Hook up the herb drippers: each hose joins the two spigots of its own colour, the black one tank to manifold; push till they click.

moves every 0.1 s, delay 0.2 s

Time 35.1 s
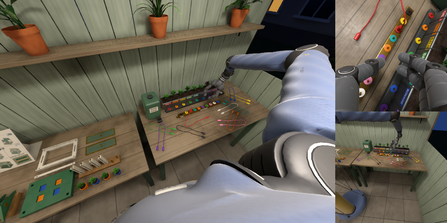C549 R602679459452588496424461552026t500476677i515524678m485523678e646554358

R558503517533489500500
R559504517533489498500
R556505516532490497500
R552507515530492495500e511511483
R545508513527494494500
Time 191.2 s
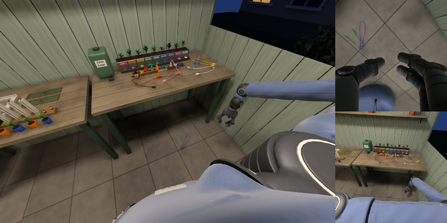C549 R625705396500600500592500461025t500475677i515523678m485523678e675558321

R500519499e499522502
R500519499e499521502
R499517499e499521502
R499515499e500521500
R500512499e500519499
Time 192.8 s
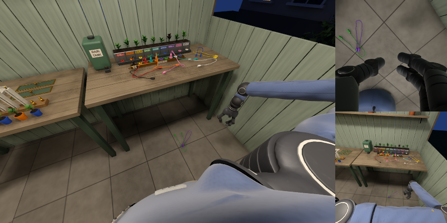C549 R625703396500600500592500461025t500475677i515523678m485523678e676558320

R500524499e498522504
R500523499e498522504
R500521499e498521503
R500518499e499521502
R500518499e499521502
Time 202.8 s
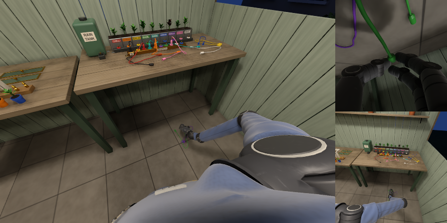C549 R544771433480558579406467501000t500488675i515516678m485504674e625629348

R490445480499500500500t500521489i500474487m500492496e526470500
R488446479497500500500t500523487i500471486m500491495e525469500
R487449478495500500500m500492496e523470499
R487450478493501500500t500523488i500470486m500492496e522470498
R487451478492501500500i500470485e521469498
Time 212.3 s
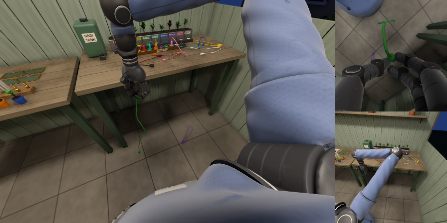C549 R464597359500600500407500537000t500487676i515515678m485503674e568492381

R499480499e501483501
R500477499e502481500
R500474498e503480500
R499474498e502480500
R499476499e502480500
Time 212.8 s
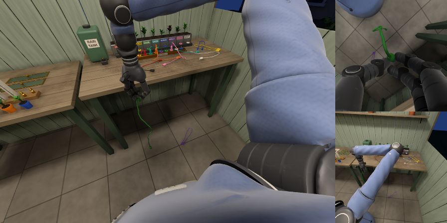C549 R464596359500600500407500537000t500487676i515515678m485503674e568492380

R500478499e502482501
R500478499e502482501
R500478499e502482501
R499478498e501481501
R499478498e501481501
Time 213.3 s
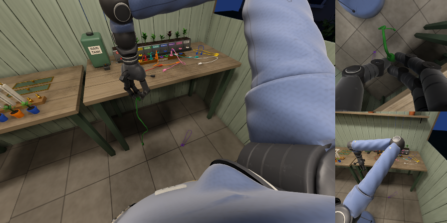C549 R464596359500600500407500537000t500487676i515515678m485503674e568491380

R499478499e502481501
R500477499e502481501
R500478499e502481501
R500478498e502481501
R499477498e502481501
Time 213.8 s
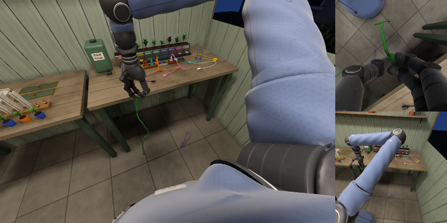C549 R464596359500600500407500537000t500487676i515515678m485503674e568491380

R499478499e502481501
R499478499i500483493e502481501
R500477499e502481501
R500477498e502481501
R499478498e502481501
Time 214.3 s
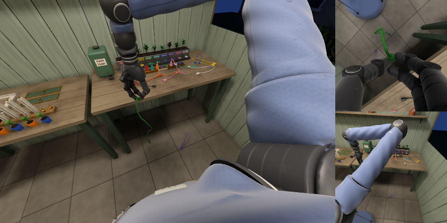C549 R464596359500600500407500537000t500487676i515515678m485503674e568491380

R499477498e502481500
R499479499e502483501
R500479499e502483501
R500479499e502482501
R499478498e502481501
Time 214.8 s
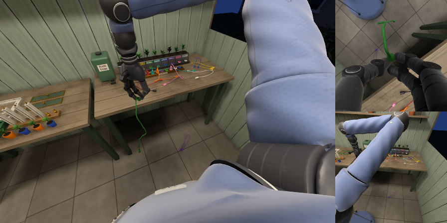C549 R464596359500600500407500537000t500487676i515516678m485503674e568491380

R499478498e502481501
R499477498e502481501
R500478498e502481501
R500477499e502480501
R499476499e502480500
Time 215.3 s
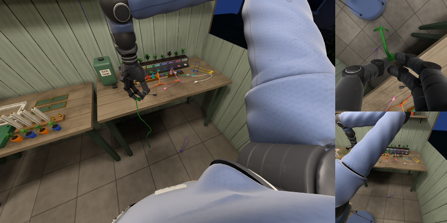C549 R464596358500600500407500537000t500487676i515516678m485503674e568491380

R499477498e502482500
R500481498e502485501
R500482499e502484501
R499480499e502483501
R499479498e502483501
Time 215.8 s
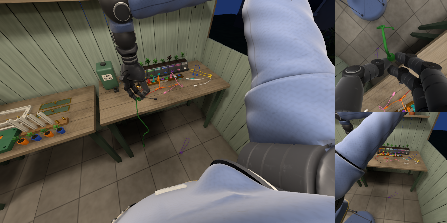C549 R464596359500600500407500537000t500487676i515516678m485503674e568491380

R499479498e502483501
R499479498e502483501
R500480498e502483501
R500483498e502484502
R499486499e501486502
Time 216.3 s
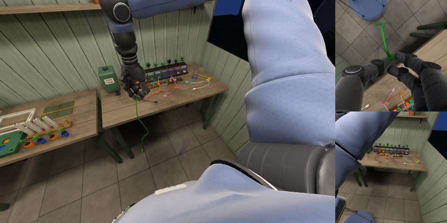C549 R464596358500600500407500537000t500487676i515516678m485503674e568491380

R499489499e502491502
R499492498e502496501
R499494498
hold
hold
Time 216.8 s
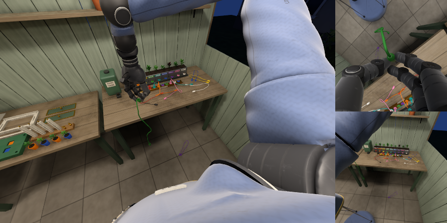C549 R464597358500600500407500537000t500487676i515516678m485503674e567492380

hold
hold
R500494498e502497501
R500487498e502490501
R499479498e502483501
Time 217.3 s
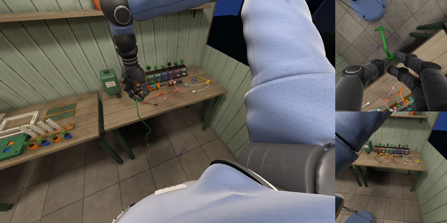C549 R464597358500600500407500537000t500487676i515516678m485503674e567492380

R499474498e503480500
R499472498e503479499
R499475498e503481500
R500479499e502482501
R500479499e502482501
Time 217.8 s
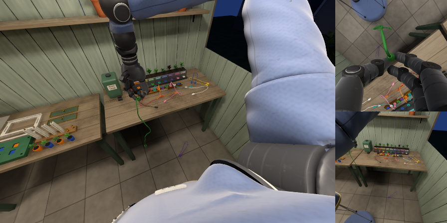C549 R464595358500600500407500537000t500487676i515516678m485503674e568491380

R499478498e502482501
R499478498e502482501
R499478498e502482501
R499481498e502483501
R500486498e502487502
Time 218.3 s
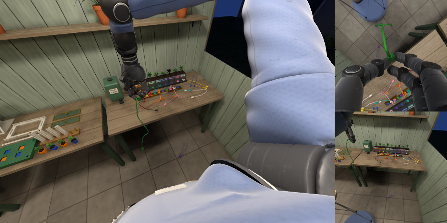C549 R464596358500600500407500537000t500487676i515516678m485503674e568491380

Re502495502
hold
hold
hold
hold
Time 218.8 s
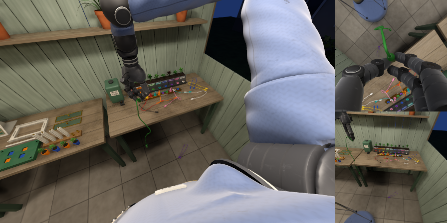C549 R464597358500600500407500537000t500487676i515516678m485503674e567492380

hold
B501500500
B505502500
B510504500
B515505499
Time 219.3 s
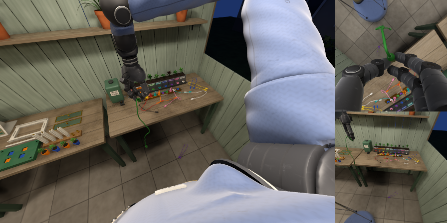C549 R464597358500600500407500537000t500487676i515516678m485503674e567492381

B521507499
R498499499 B525509500
B529510500
B533511500
B537513499
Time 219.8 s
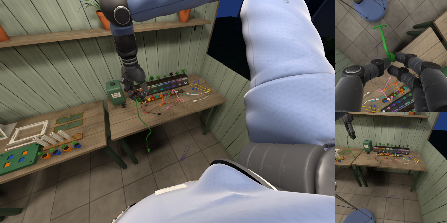C549 R463597359500600500407500537000t500487676i515516678m485503674e567492380

B540514499
B542515500
B545516500
B547517499
B549517499
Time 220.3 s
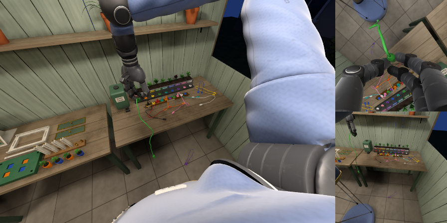C549 R463597358500600500407500537000t500487676i515516678m485503674e567492380

B549517500
B548517500
B548517499
B547516499
B545516500
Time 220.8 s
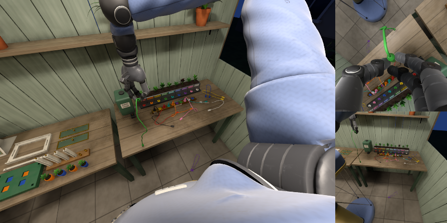C549 R464597358500600500407500537000t500487676i515516678m485503674e568492380

B543515500
B541514499
B538513499
B534512500
B530511500
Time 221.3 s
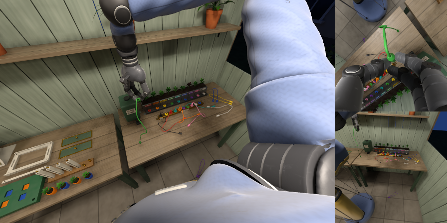C549 R464597358500600500407500537000t500487676i515516678m485503674e568492379

B526509499
B521507500
B516506500
B511504500
B507502500
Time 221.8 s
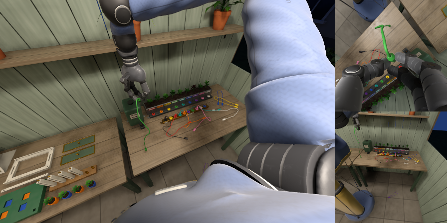C549 R464597358500600500407500537000t500487676i515516678m485503674e568492379

hold
hold
hold
hold
hold
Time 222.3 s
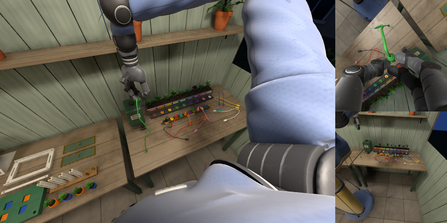C549 R464597358500600500407500537000t500487676i515516678m485503674e567492380

hold
hold
hold
hold
hold
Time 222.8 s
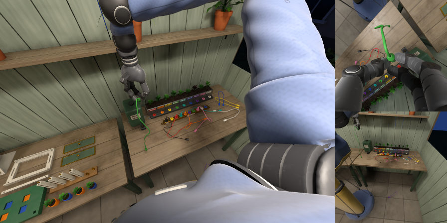C549 R464597358500600500407500537000t500487676i515516678m485503674e567492380

hold
hold
hold
Rt500512495i500484494
hold
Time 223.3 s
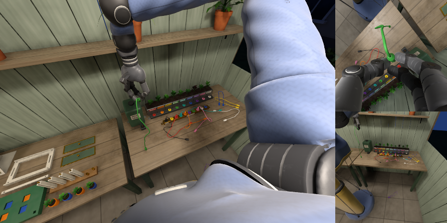C549 R464597358500600500407500537000t500487676i515516678m485503674e567492380

hold
hold
hold
hold
hold
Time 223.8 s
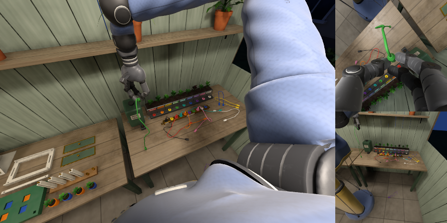C549 R464597358500600500407500537000t500488676i515516679m485503674e567492380

hold
hold
hold
hold
hold
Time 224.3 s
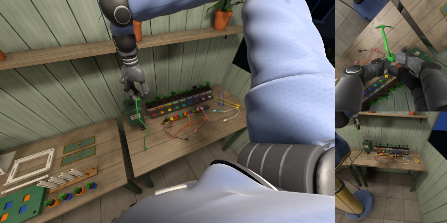C549 R464597358500600500407500537000t500488676i515516679m485503674e567492380

R505504496e507498498
R511512494e512500499
R520520491e518512503
R528529489500501500500e525521506
R535537489499502500500e531528507
R541541489499503500500t500512494i500481492m500499499e536532506
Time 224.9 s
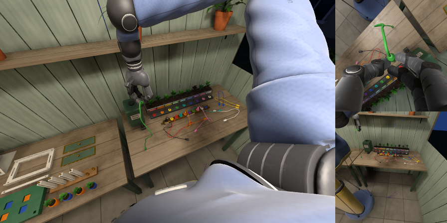C549 R471605356500600500407500537000t500488676i515516679m485503674e574495381

R545543491499504500500i500482492e543535504
R546541495499505500500t500514494i500480492m500498499e546535500
R547539500499505500500t500516492i500478490m500496498e551535496
R549537503498505500500t500519490i500475489m500494497e555535490
R550535507498505499500t500521488i500473487m500492496
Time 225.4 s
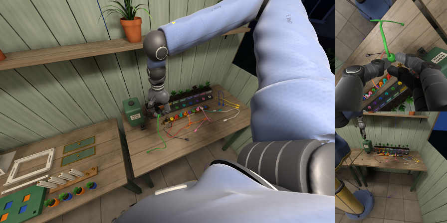C549 R494628353499600498410500544000t500488676i515516679m485502674e596513382

R550534510499505499500t500524487i500471486m500491495
R550534511499505500500t500524487i500470485m500491495
R549534512499504500500i500469485m500491495e557531473
R549533515500504500500e552527470
R546531520500505500500e548525469
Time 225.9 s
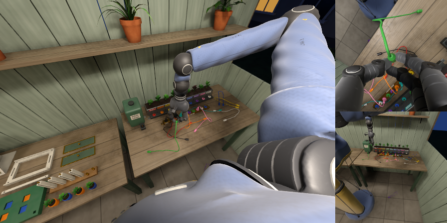C549 R522649359499600494415502552000t500490675i515516679m485500672e627532371

R545531525499505499500e542525471
R543531529499505499500e535521474
R540529535500505500500e527517477
R537527539500505500500e521513482
R536526541500505500500e514513487
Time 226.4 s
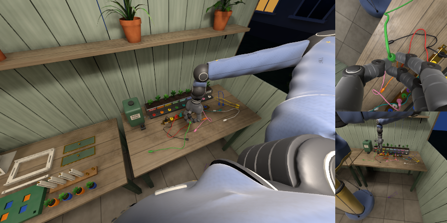C549 R547667373498600492420503560000t500490675i515516679m485500672e647543357

R533525543500504500500e508511493
R529522543497504501500e499508501
R523518544494504502500e490505510
R516514544491502503500e481504519
R510512544489501505500e472504526
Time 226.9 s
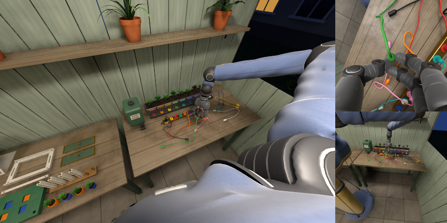C549 R565681398495599487425505566000t500490675i515516679m485500672e648547356

R505509545488501505500t500521489i500470485m500493497e461504533
R502506546487501505500t500516493i500474488m500497499e451507539
R499505543488500504500t500511496i500478490m500501501e444512540
R496505538489500504500t500508497i500480491m500503501e440514537
R496506533491500503500t500512495i500478490m500501500e436518534
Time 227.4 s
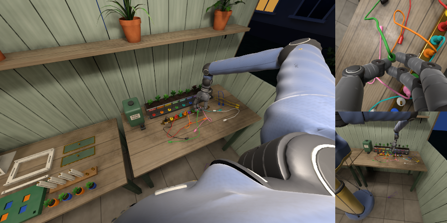C549 R569688422486592463426515565000t500489675i515516679m485500673e625551373

R497508528493500503500t500515493i500476489m500497498e438523529
R497510524494500502500i500477489
R498517519495500501500t500511495i500480491m500500501
R498521517t500514494i500477490m500498500e441533515
R500521510t500516492i500475488m500496498
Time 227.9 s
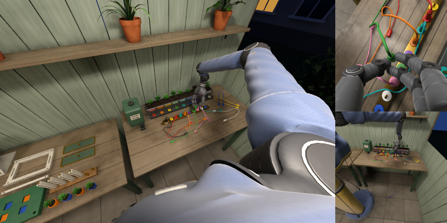C549 R568694439480584449424520562000t500489676i515516679m485501673e593562387

R501516503t500519491i500473487m500493497
R501509498t500518491i500474487m500495497
R500502497t500512495i500478490m500499500
Rt500508496i500481491m500503501
hold
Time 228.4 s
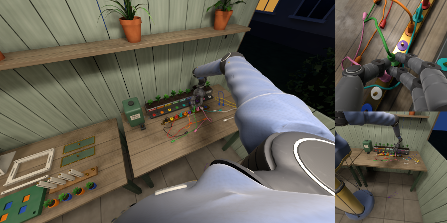C549 R568703443480583448424521562000t500489676i515516679m485500673e584570389

Rt500509496
R499500496501499501500t500513495i500479491m500499500
R499504495501498501500t500514494m500498499
R501505495501499501500
R500505496t500517492i500482494m500498499
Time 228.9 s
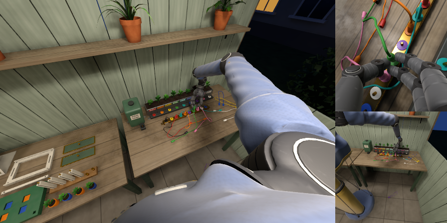C549 R568704443480583448424520561000t500488676i515515678m485502674e585570389

R500504497
R499504497t500520490i500479492m500495498
R499505497t500523488i500474489m500492496
R499506497t500526486i500471487m500489495
R499507497t500528483i500468485m500487493
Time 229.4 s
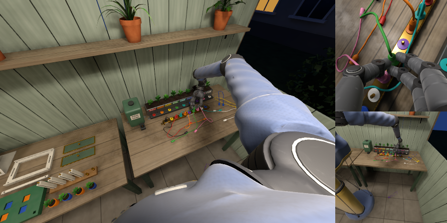C549 R568707443480583449423519561000t500490675i515517680m485501673e585572389

R499509496t500531481i500466483m500485492
R499511495500499500500t500533479i500464482m500484491
R499512495t500532480
R499513495
R499512496
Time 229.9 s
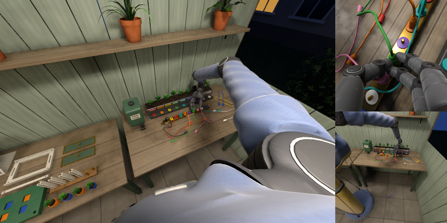C549 R568710444480583449423519561000t500492674i515517680m485500673e582576390

hold
R498510495
hold
hold
R499506496t500531481i500466483m500486492
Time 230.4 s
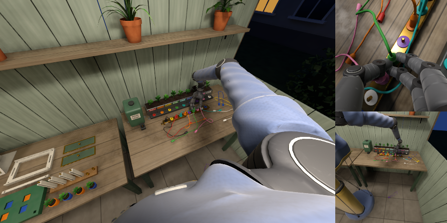C549 R568711444480583448423519561000t500492674i515517679m485499673e581577390

R499502497t500519489i500476489m500495497
R499500497t500498499i500494496m500512503
R499499497t500485502i500506498m500523505
Rt500483502i500507498m500522505
Rt500483503i500508500m500517504
R500498496t500488502i500504501m500516505
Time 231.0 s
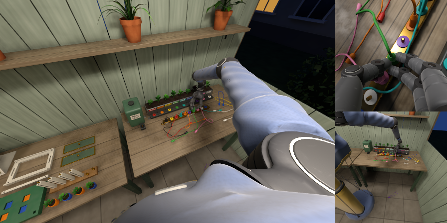C549 R568710443480583448423519561007t500485675i515519678m485509674e582575389

R500497497t500492502m500517505
R501492500t500496501i500499500m500517505
R503487504501500500500i500499500m500516504
R504478506506500498500t500501500m500501500
R505472505510500496500t500502500m500494499
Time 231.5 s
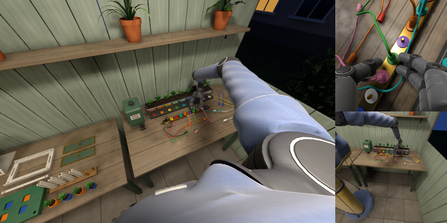C549 R569708444480584449423519561034t500469678i515524678m485528679e582573389

R507467503513500495500t500503499
R504466500515500494500t500504499m500495499e552465483
R501466499516498494500t500504499e546466482
R498465495517494495500e547474478
R496465488518489496500e552483472
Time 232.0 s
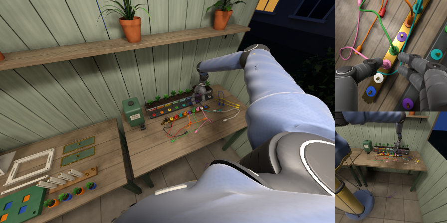C549 R571693448488594469424512564029t500473677i515523678m485524678e612552380

R494471480518484496500e543488473
R491482471515479496500e534491477
R486491463509473498500e524497483
R482497457503467500500e518507487
R479505448500461500500
